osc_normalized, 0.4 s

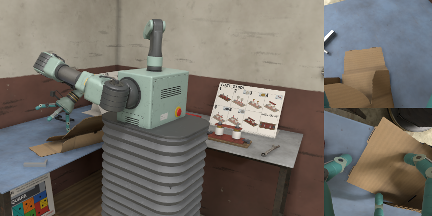R 423 -233 16, 1 4 -100, 13 99 4, 105, tips 0 -60 147, 52 29 147, -52 33 147. L 517 162 120, 24 68 -70, 92 6 38, 142, tips 0 109 127, 96 -56 128, -103 -58 121. Base. Camera -713 1006 590, 54 -80 -25, -82 -57 6

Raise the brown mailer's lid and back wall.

[0.000, 0.002, 0.001, 0.000, 0.000, 0.000, -0.48, 0.000, 0.000, 0.000, -0.006, 0.007, -0.005, 0.002, -0.016, -0.004, 0.027, 0.025, 0.024, -0.061, 0.018, 0.009, -1.00, 0.000, 0.000, 0.000, 0.000, 0.000, 0.000, -0.001, 0.006, 0.002, 0.000, 0.000, 0.000]
